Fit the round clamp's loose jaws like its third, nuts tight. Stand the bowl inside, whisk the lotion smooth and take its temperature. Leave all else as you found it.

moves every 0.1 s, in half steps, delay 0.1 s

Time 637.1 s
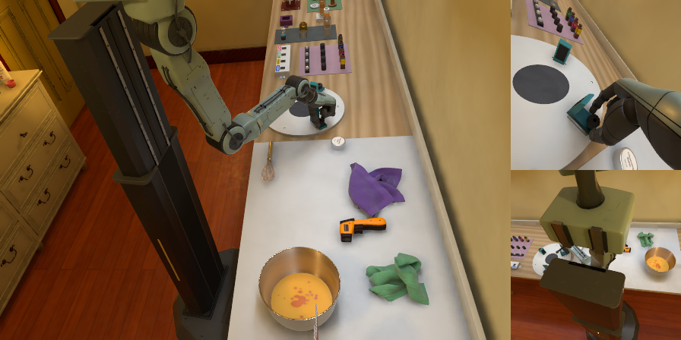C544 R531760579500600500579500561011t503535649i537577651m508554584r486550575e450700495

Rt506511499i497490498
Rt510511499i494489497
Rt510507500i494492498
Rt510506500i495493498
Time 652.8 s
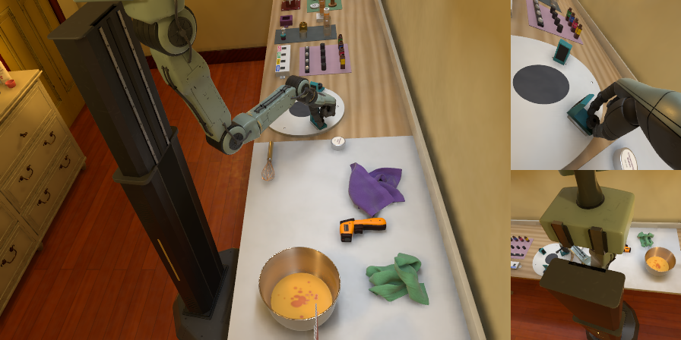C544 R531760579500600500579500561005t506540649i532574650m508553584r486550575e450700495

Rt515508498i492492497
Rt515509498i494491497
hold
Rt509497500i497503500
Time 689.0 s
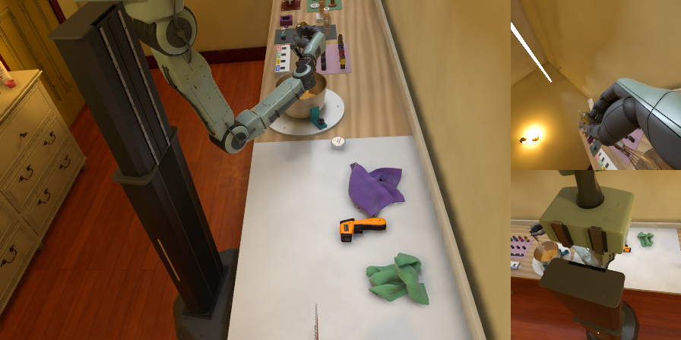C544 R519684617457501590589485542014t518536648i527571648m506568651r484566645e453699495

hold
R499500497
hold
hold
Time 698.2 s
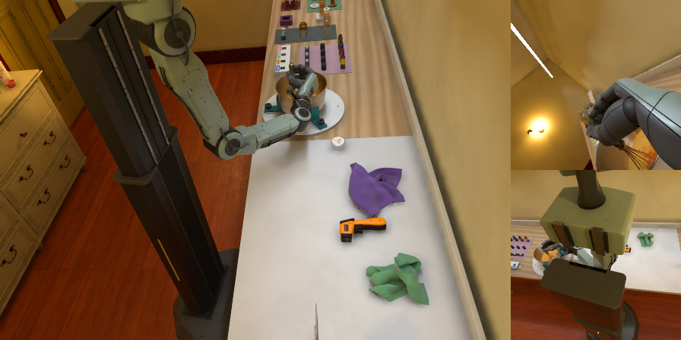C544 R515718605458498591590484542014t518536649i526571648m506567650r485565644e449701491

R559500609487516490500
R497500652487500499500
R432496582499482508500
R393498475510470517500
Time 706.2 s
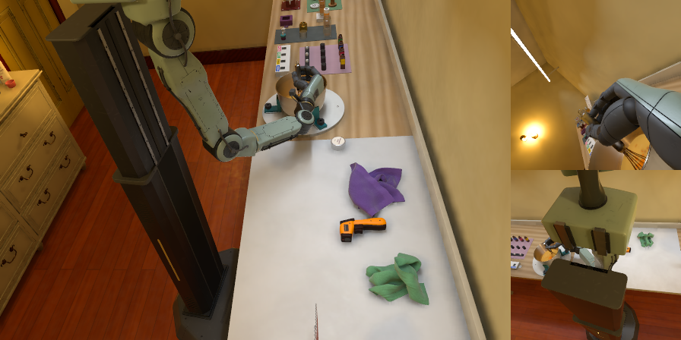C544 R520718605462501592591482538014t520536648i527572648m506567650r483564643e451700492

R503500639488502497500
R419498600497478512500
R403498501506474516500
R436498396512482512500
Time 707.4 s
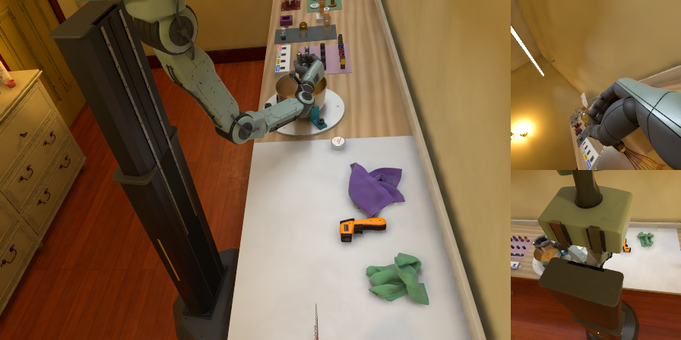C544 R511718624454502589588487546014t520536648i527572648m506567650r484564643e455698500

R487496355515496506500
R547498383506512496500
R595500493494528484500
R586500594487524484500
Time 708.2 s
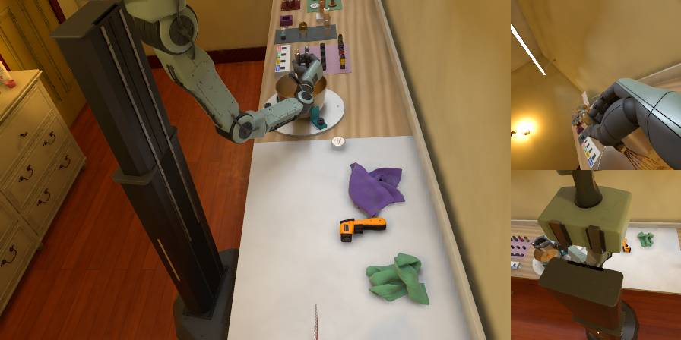C544 R511718623454502589588487546014t520536648i527572648m506567650r484564644e454698499

R505498358513502501500
R574496399505522489500
R589500517493524486500
R572500621486520487500
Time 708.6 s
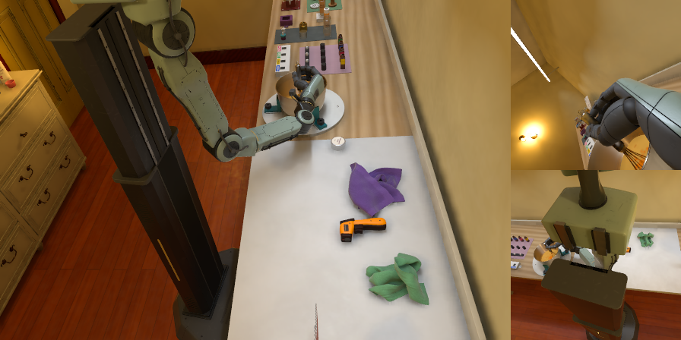C544 R520718606462501593591482537014t520536648i527572648m506567650r484564643e451700492

R499500637487500499500
R418500597495478511500
R404498495507474514500
R436496391514482513500
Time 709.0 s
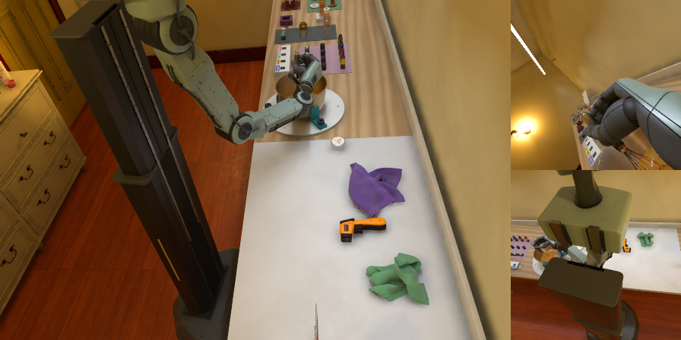C544 R510718624453502588588486546014t520536648i527572648m506567650r484564644e455698500

R489500360513496506500
R565498411504518491500
R601500494494528484500
R568500593488520488500
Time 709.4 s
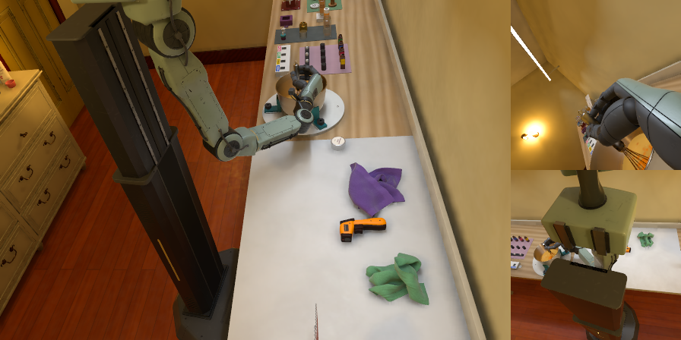C544 R520718605462501592591482538014t520536648i527572648m506567650r484564644e451700492

R515500651486506496500
R444498602495484507500
R392498507506470516500
R425500413511480514500t499527491r500497499
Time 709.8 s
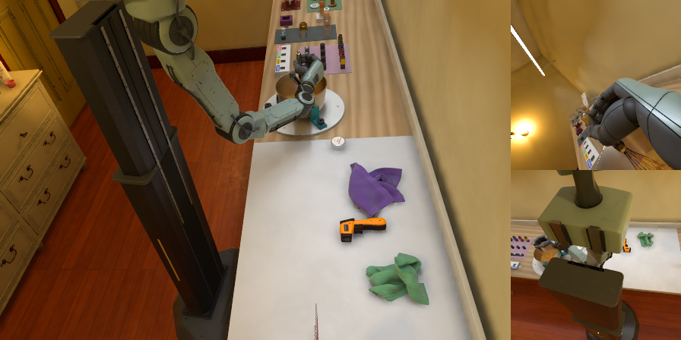C544 R510718624454502589588487546014t520536648i527572648m506567650r484564644e455698500

R490498352513496506500
R550498391507512494500
R598500499494528484500
R581500599487524485500
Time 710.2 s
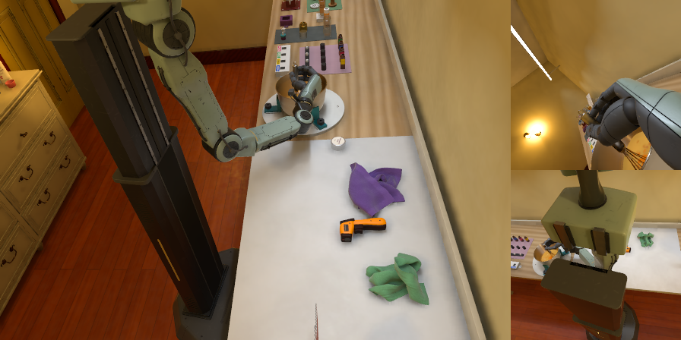C544 R519718605461500592591482538014t520536649i527572648m506567650r484563643e451700492

R504500657486502498500
R436500607494482508500
R402498484509472515500
R429500388514480513500
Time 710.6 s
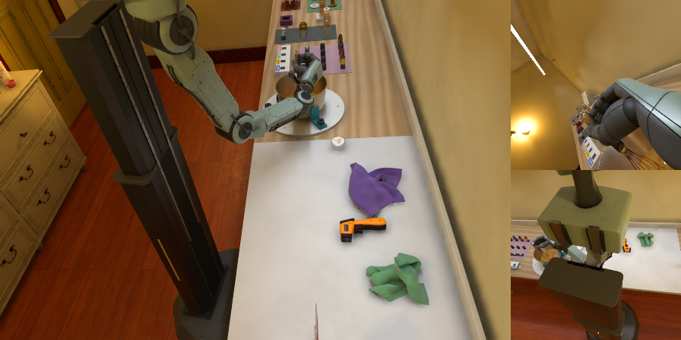C544 R510718623453501588587487547014t520536649i528572648m506567650r484563643e454698499

R510496356513504501500
R574496406504522491500
R590502528490524487500
R569500626484518487500
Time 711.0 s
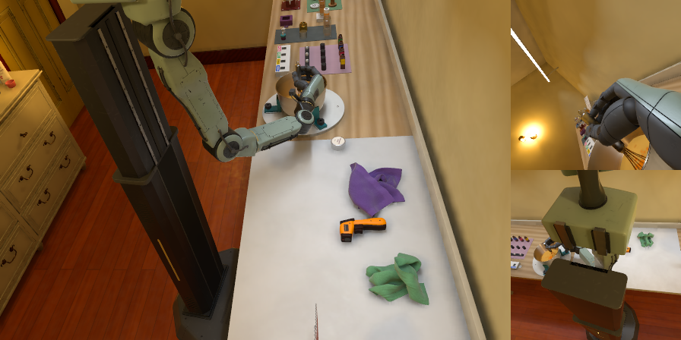C544 R520718607462501593591482537014t520536649i527572648m506567650r484563643e451700492

R488500637489496500500
R411500588499476513500
R407498477509476515500
R440496378514484513500
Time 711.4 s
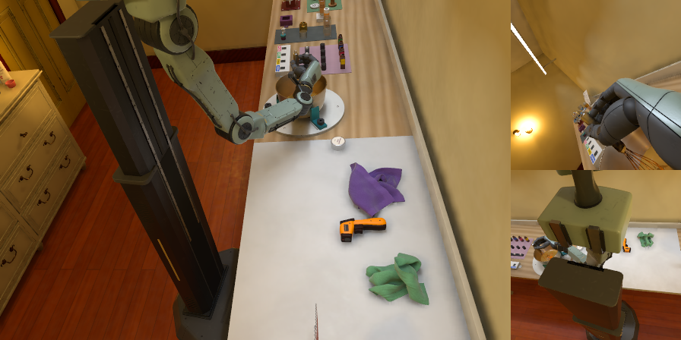C544 R510718623453501588587487547014t520536649i528572648m506567650r484563643e454698499

R502500366512500503500
R579498419503522488500
R597500512492528483500
R559500611485516489500
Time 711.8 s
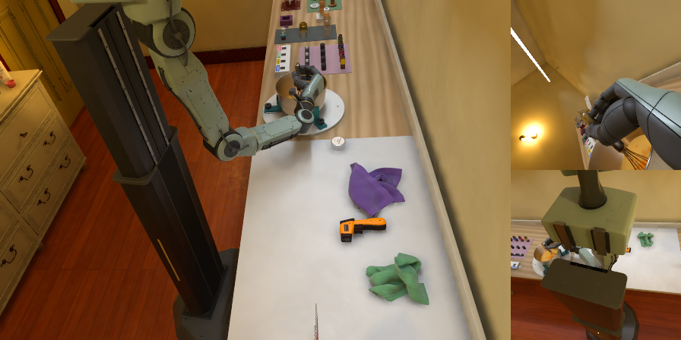C544 R520718606463501593591482537014t520536649i528572648m506567650r484563643e451700492

R505500648486502496500
R439498580497484507500
R400498500506472516500
R428498475507480514500
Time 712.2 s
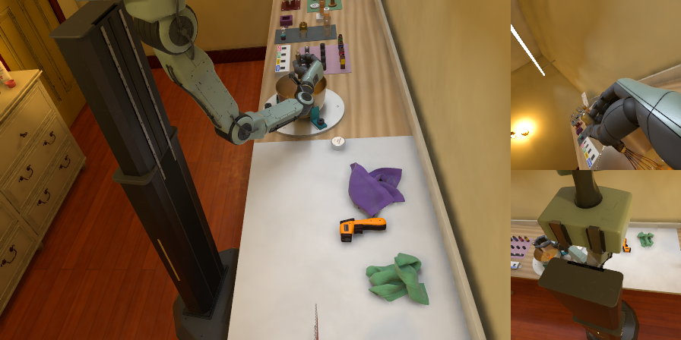C544 R510718624454502589588487546014t520536649i528572648m506567650r484563643e454698500

R475496487
hold
hold
hold
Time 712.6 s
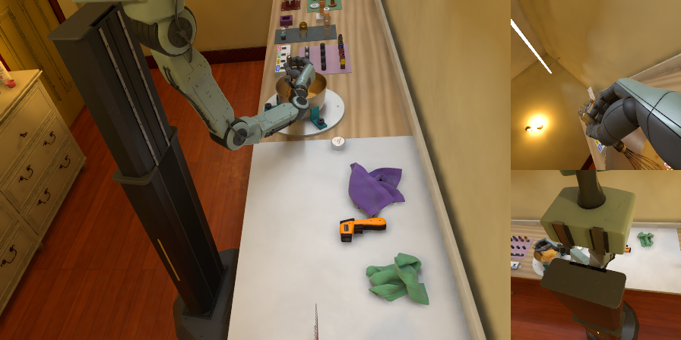C544 R508718622451500587587488548014t520536649i528572648m506567650r484563643e453699499

hold
R496498498
R499500502
R502502505
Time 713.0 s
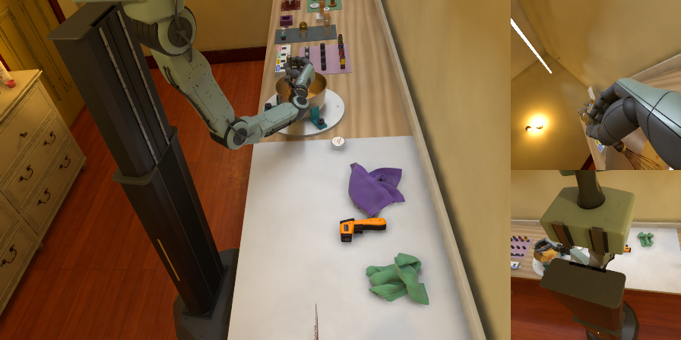C544 R507718622451499587587488548014t520536649i528572648m506567650r484563643e454698499

hold
hold
hold
hold
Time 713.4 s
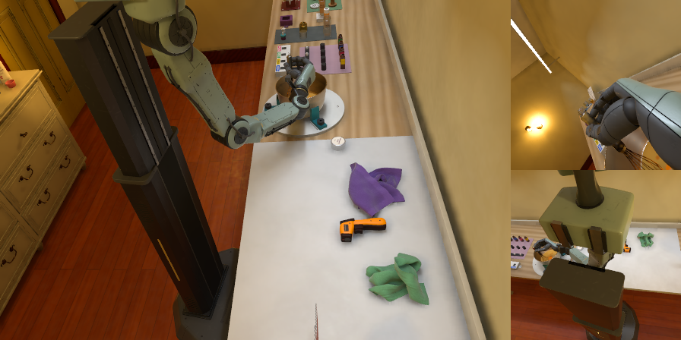C544 R507718622451499587587488549014t520536649i528572648m506567650r484563643e454698499

hold
R509502425506502501500
R521502356512504498500
R558498407504518491500
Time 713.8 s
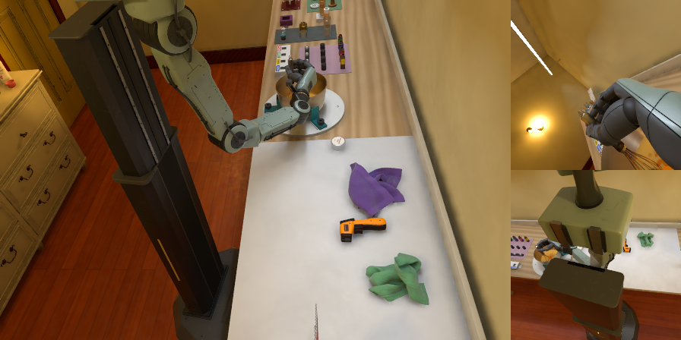C544 R510719608453497588587486547014t520536649i528572648m506567650r484563643e449701491

R599492517492532483500
R562496612485518489500
R485504659487494501500
R424504580498478510500
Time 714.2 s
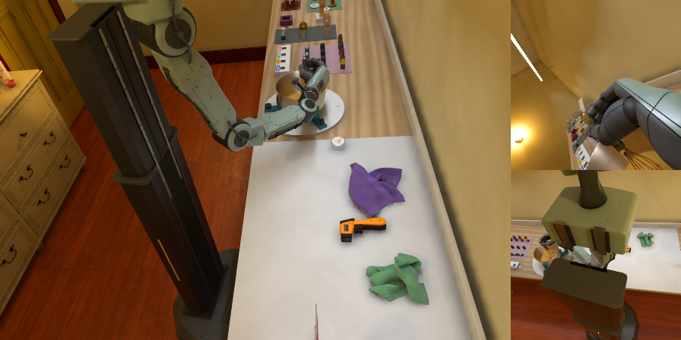C544 R520718625461506592591483539014t520536649i528572648m506567650r484563643e458697502

R398500449512472518500
R450498365515488511500t499528490i500494498m500485493
R538492348511512496500
R583496440499524487500
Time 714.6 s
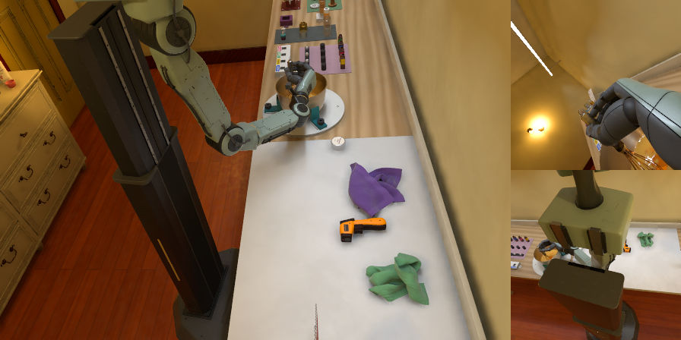C544 R514718602458498591590484541014t520536649i528572648m504566650r484563643e448701490

R587504575487524485500
R542502643486510492500
R455500629491486505500
R407498549501476513500
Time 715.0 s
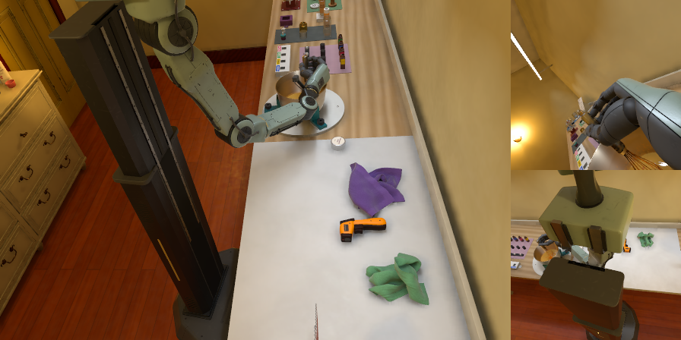C544 R518719626460505591590484541014t519536649i528573648m503566650r484563643e458697502

R420496433511478514500
R456498361515486511500
R530500382510508498500i500492498m503485492
R595500443499528487500
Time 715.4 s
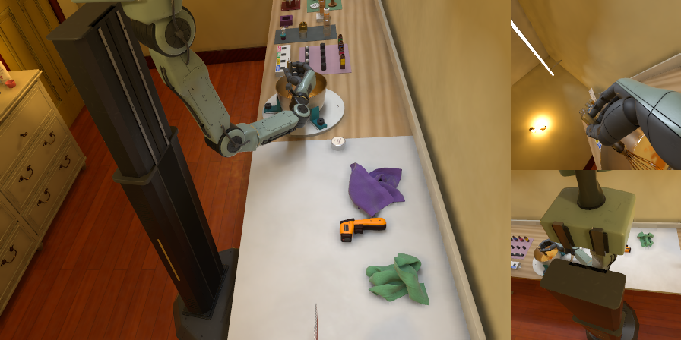C544 R510718606454497589588485545014t519536649i528573648m504566650r484562643e449701491

R586500542490524487500
R544502630484512491500
R486498633489498500500
R415498559502478512500
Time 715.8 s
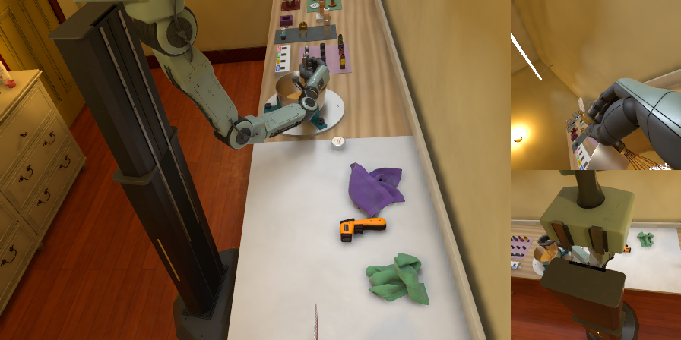C544 R518718626460505592590484540014t520536649i528572648m505567650r484563643e458697502

R400500463508472517500
R453498377513486510500
R516498352513504501500
R577500438500522489500
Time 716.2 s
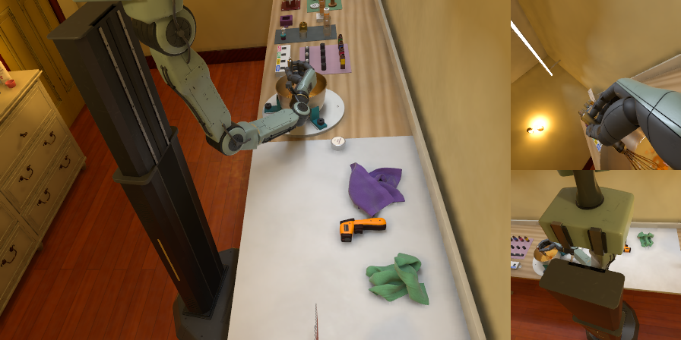C544 R510718606454496589588486545014t520536649i528572648m505567650r484563643e448701490

R601498548488528482500
R544498635487512490500
R465502646489490504500
R412500542501476513500
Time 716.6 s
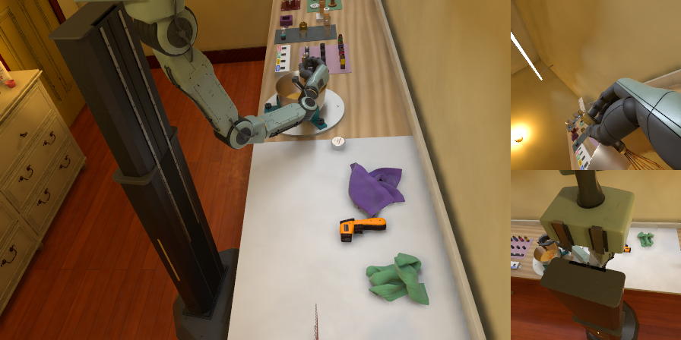C544 R519719626460505592590484540014t520536649i528572648m505567650r484563643e458697503

R405498422513474516500
R473498357515494506500
R556496367509516493500
R588500477495524487500
